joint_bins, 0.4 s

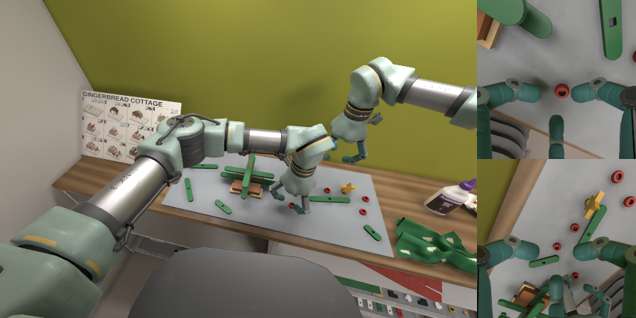R joints 99 39 -101 87 -115 103 20, 556 -244 139, 0 0 -100, -100 9 0, 42, tips 0 -29 133, 25 15 133, -25 14 133. L joints 81 -5 -93 82 -132 105 21, 445 -120 41, 0 0 -100, 83 -55 0, 38, tips 0 27 132, 24 -13 132, -24 -14 133. Torso joints 255. Base. Camera 107 6 567, 69 7 -72, 11 -99 0

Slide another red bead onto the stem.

128 128 128 128 128 128 128 74 128 128 128 128 128 128 128 128 128 127 128 127 128 127 127 128 69 128 128 128 128 128 128 128 128 128 128 128 128 128
